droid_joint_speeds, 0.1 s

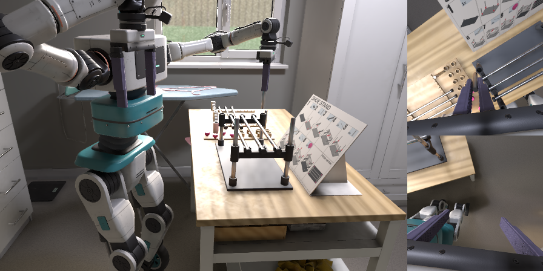R joints 140 70 -96 129 131 -110 66, 260 -279 366, 0 0 -100, 0 -100 0, 128. L joints 102 57 -84 84 94 -106 28, 496 375 280, 0 0 -100, 0 -100 0, 14. Torso joints 389. Base. Camera 679 -930 553, -31 88 -36, 94 34 2

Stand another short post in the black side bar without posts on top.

[0.00, 0.01, 0.00, 0.00, -0.01, 0.00, -0.01, 0.00, 0.02, -0.15, 0.03, -0.05, 0.02, -0.04, 0.11, 1.00, 0.000, 0.000, 0.000, 0.00]
